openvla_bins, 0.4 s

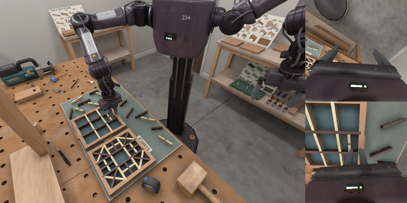R -216 68 873, 1 74 67, 72 -47 51, 17. L 450 -7 597, 2 73 68, 92 25 -29, 110. Base. Camera 702, -2 -73 -68

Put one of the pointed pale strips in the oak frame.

195 129 123 129 100 101 47 128 128 128 128 128 128 255 128 128 128
